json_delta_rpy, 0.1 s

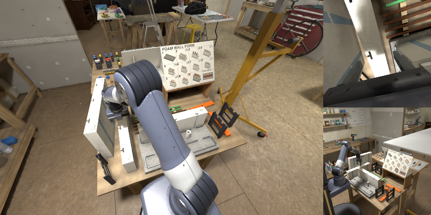R 527 189 199, 0 0 -100, -3 -100 0, 83. Base. Head -20 47. Camera 16 127 821, 64 -24 -73, -35 -94 0

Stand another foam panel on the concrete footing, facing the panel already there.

{"arm": {"position": {"x": 0.1, "y": -0.2, "z": -1.1}}}
